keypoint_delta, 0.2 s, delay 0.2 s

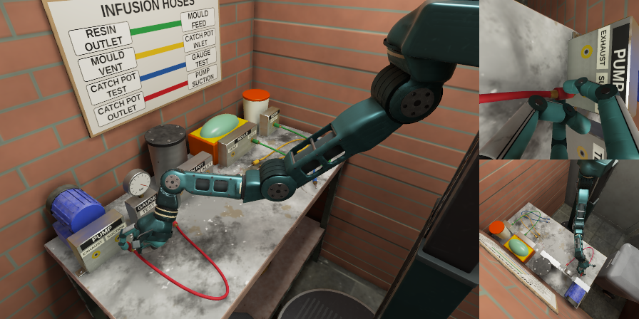R -304 655 501, -71 70 -4, -42 -38 82, 25, tips 0 30 107, 13 8 149, -15 9 151. Base. Camera 705, 0 57 82, 100 0 0

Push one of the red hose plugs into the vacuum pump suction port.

R494500504493493513505504489t500500501i489494494m513493493 B500500500
